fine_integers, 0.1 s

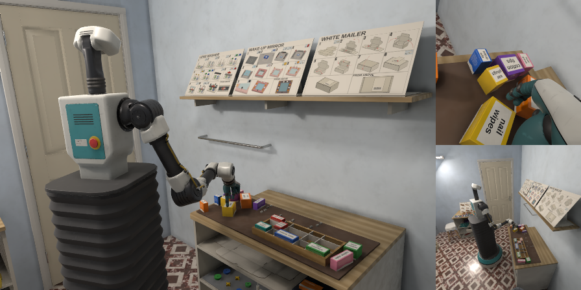R 468 -341 84, 0 0 -100, 100 7 0, 91, tips 15 -6 124, 24 100 125, 7 99 126, -10 40 66, -22 39 59. Base. Camera -963 -774 699, 93 31 -21, 30 -95 -6
46775,-34126,8439,-21378,-23011,-38,9121,1502,-649,12445,2382,10015,12537,665,9927,12560,-1008,4001,6572,-2153,3938,5924,0,0,0

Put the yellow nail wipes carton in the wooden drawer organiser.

47288,-33529,8179,-21645,-22756,-56,9116,1541,-644,12438,2379,10010,12539,662,9944,12560,-1011,4007,6536,-2090,3887,5861,-4,-4,2
